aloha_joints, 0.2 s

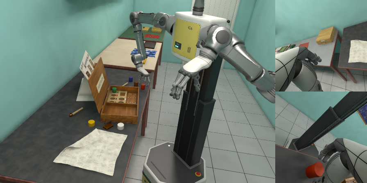R joints 15 90 -110 109 2 20 -28, 110 -440 52, 18 8 -98, -42 91 0, 54, tips 13 15 134, 26 86 136, 7 86 135, -11 44 71. L joints 11 70 14 134 66 -93 39, 504 447 486, 0 0 -100, -100 0 0, 104, tips 9 10 133, 25 -112 135, 7 -113 135, -11 -113 131. Torso joints 920. Base. Camera 1078 996 868, -48 -75 -46, -86 51 6
[0.186, 1.224, 0.244, 2.337, 1.158, -1.630, 0.682, 1.00, 0.009, 0.010, 0.133, 0.025, -0.112, 0.135, 0.007, -0.113, 0.135, -0.011, -0.113, 0.131, 0.261, 1.578, -1.912, 1.904, 0.030, 0.350, -0.489, 0.53, 0.013, 0.015, 0.134, 0.026, 0.086, 0.136, 0.007, 0.086, 0.135, -0.011, 0.044, 0.071, 0.920, 0.000, 0.000, 0.000]

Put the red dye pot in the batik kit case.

[0.187, 1.224, 0.244, 2.337, 1.158, -1.630, 0.682, 1.00, 0.009, 0.010, 0.133, 0.025, -0.112, 0.135, 0.007, -0.113, 0.135, -0.011, -0.113, 0.131, 0.256, 1.570, -1.908, 1.896, 0.035, 0.347, -0.492, 0.53, 0.013, 0.015, 0.134, 0.026, 0.085, 0.136, 0.007, 0.086, 0.135, -0.011, 0.043, 0.070, 0.920, 0.000, 0.000, 0.001]
